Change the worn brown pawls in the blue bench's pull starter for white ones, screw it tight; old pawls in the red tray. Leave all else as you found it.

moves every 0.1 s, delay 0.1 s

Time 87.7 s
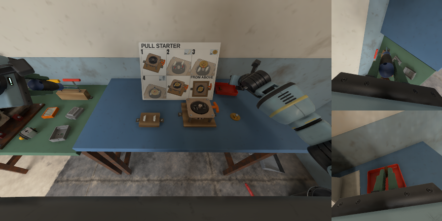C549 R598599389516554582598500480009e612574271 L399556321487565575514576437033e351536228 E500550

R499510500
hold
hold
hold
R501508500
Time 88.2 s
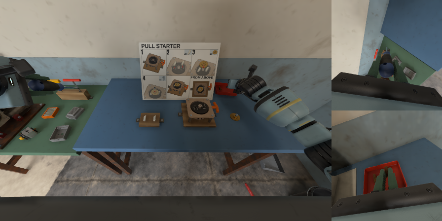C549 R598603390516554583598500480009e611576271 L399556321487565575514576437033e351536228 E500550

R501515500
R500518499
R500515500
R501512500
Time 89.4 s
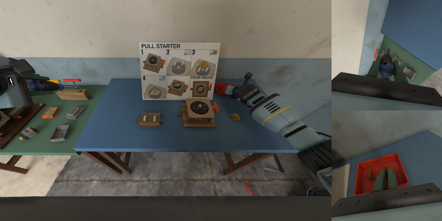C549 R599613390517553583598500480011e609580270 L399556321487565575514576437033e351536229 E500550

R500500500500500500500
hold
hold
hold
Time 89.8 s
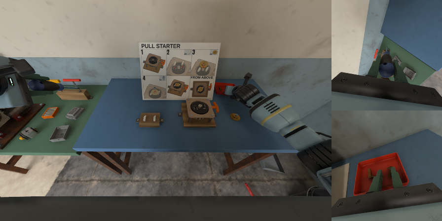C549 R598613390517554583598500480024e609580270 L399556321487565575514576437033e351536228 E500550

R500498500
R500495500
R500488500
R498481499
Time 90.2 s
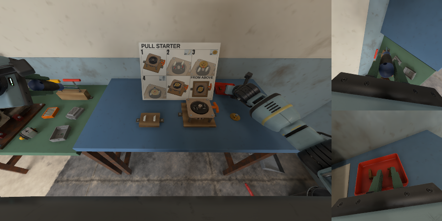C549 R598612390517554583598500480024e609580270 L399556321487565575514576437033e351536228 E500550

R488473492499498498500
R476469484496496494500
R465470476493492488500e509485501
R458475471489486482500
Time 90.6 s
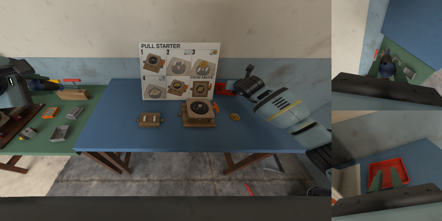C549 R591600385516556582599494485024e612577269 L399556321487565575514576437033e351536228 E500550

R455482468484479475500
R453486468481474471500
R453491470480470470500
R454493472479466470500
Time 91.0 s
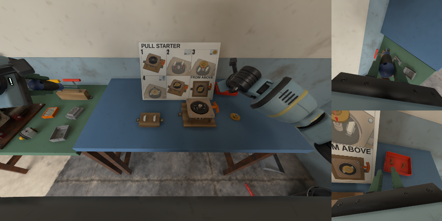C549 R572592371514568572588458521024e613569273 L399556321487565575514576437033e351536228 E500550

R455494474479465471500
R454495474479463473500
R453497474480462475500
R453497475481460477500
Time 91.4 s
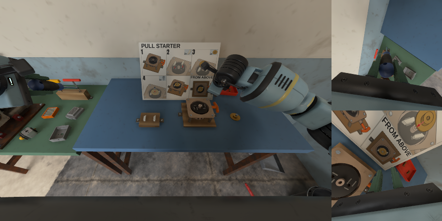C549 R552590360511582556541444573024e607560281 L399556321487565575514576437033e351536228 E500550

R453498476481459480500
R453499477481458482500
R452501478482457484500
R452501479483457486500
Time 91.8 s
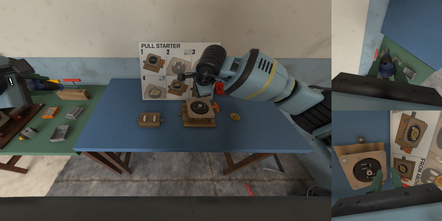C549 R532589350507592538473465590024e595553290 L399556321487565575514576437033e351536228 E500550

R452503479483456489500
R451504480483455491500
R449507481484454493500
R447509482485455496500
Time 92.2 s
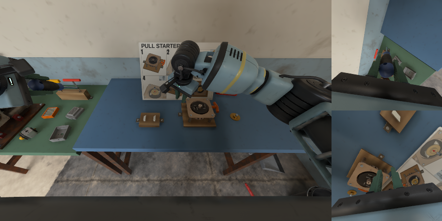C549 R511591341504598518419493558024e578549296 L399556321487565575514576437033e351536228 E500550

R446515483487461498500
R448520484490469500500
R458526488494479501500
R471529493497488501500
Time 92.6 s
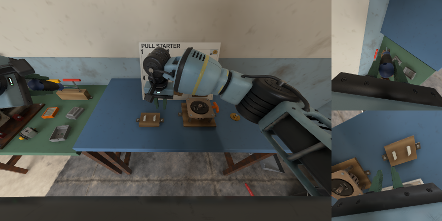C549 R488598334501600502400500509024e558550298 L399556321487565575514576437033e351536228 E500550

R484525497499494501500
R494516499
R499508500
R500503500500500500500
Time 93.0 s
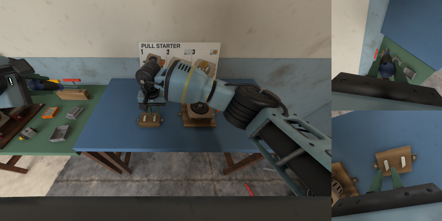C549 R482607333500600500400500501024e550555297 L399556321487565575514576437033e351536228 E500550

hold
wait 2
R500501501
R500503501
R499505501
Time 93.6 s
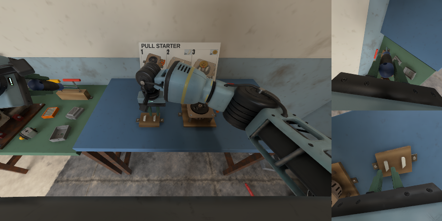C549 R482608333500600500400500501024e550555297 L399556321487565575514576437033e351536228 E500550

R499506501
R500507501
R500507500
R500507500
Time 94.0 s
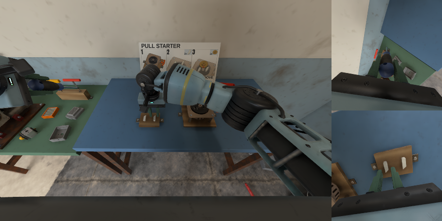C549 R482610333500600500400500501024e549556297 L399556321487565575514576437033e351536228 E500550

R500505500
R500503500
hold
R500501499
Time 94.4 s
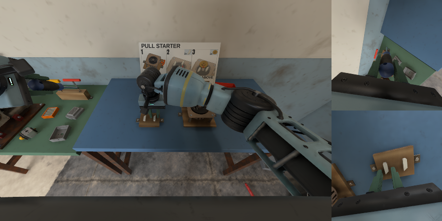C549 R482612333500600500400500501024e549557297 L399556321487565575514576437033e351536228 E500550

R500500499500500500476
R500500500
hold
hold
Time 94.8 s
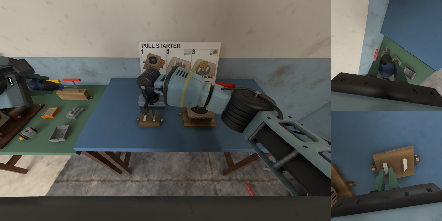C549 R482612333500600500400500501009e549557297 L399556321487565575514576437033e351536228 E500550

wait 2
R500498500
R500496500
R501490500
R505485501
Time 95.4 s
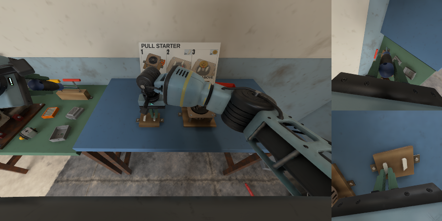C549 R482612333500600500400500501009e549557297 L399556321487565575514576437033e351536228 E500550

R516477503
R529473506
R541473508
R549475510
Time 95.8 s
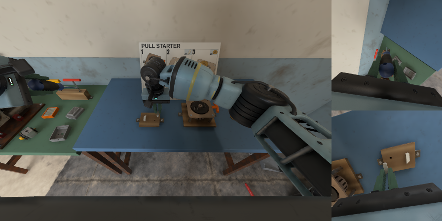C549 R488603335500600500400500501009e556553298 L399556321487565575514576437033e351536228 E500550

R553478511
R554482510
R554486510
R556489511
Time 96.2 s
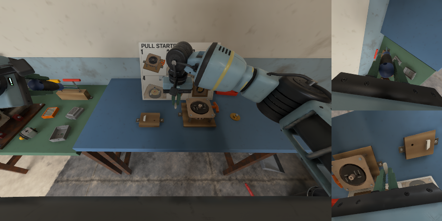C549 R510593339499600501400499501009e574548297 L399556321487565575514576437033e351536228 E500550

R556493511499500499500
R555499510
R546509509
R534517507
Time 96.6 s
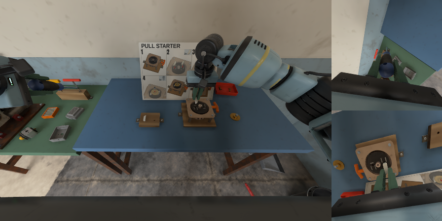C549 R534590343500600500400500501009e590547292 L399556321487565575514576437033e351536228 E500550

R519518504
R507514501
R502508500
hold
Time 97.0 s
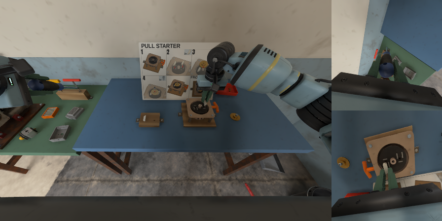C549 R544597345500600500400500501009e596550290 L399556321487565575514576437033e351536228 E500550

hold
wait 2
R499501500
R499502500
R499503500
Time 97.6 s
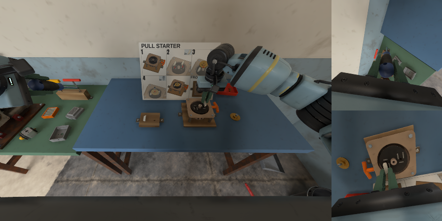C549 R544597345500600500400500501009e596550290 L399556321487565575514576437033e351536228 E500550

R499502500
R499501500
hold
hold
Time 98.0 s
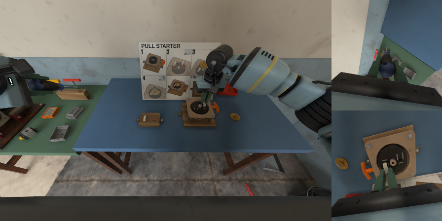C549 R543598345500600500400500501009e596550290 L399556321487565575514576437033e351536228 E500550

R500501500
hold
R500502500
R500503500
R500504500
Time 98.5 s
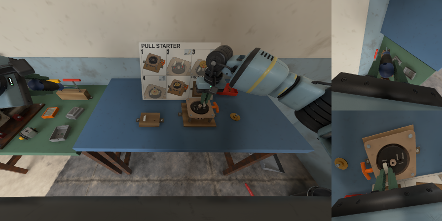C549 R543599345500600500400500501009e596551290 L399556321487565575514576437033e351536228 E500550

R500504500
R500504500
R500503500
R500502500
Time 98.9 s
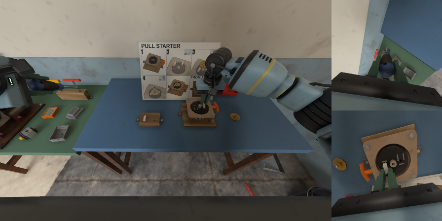C549 R543601345500600500400500501009e595551290 L399556321487565575514576437033e351536228 E500550

R500502500
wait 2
R500502500500500500510
R500502500500500500507
hold
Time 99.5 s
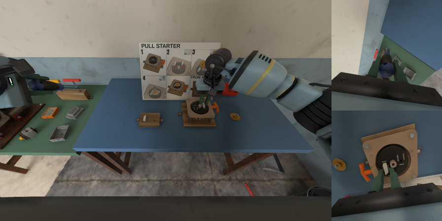C549 R543601345500600500400500501019e595552289 L399556321487565575514576437033e351536228 E500550

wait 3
R500498500
R500494499
R497487499
R492479498
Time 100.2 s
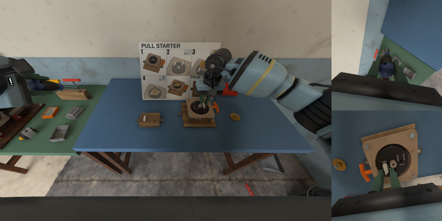C549 R543601345500600500400500501016e596552289 L399556320487565575514576437033e351536228 E500550

R476478494
R459482491500500500503
R446488490
R441496489
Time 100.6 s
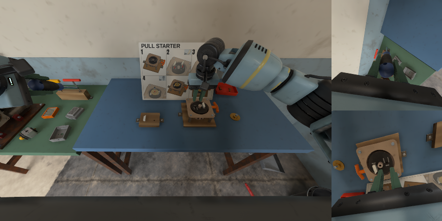C549 R531592343500600500400500501019e590548292 L399556321487565575514576437033e351536228 E500550

R438501488
R438504489500500500504
R438507491
R439509492
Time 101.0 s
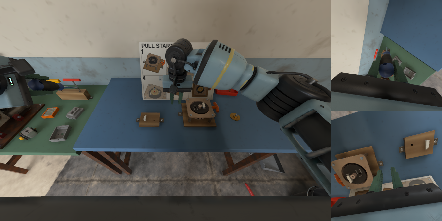C549 R504592338500600500400500501023e571548297 L399556321487565575514576437033e351536228 E500550

R440512492
R441516492
R449521493
R460524495501500501500
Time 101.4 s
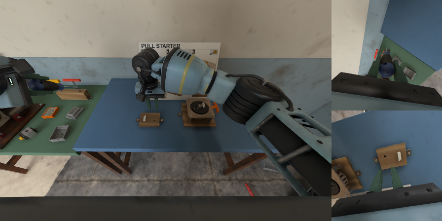C549 R479598334501600499400501501023e548549298 L399556321487565575514576437033e351536228 E500550

R475522498
R489516500
R498509500
hold
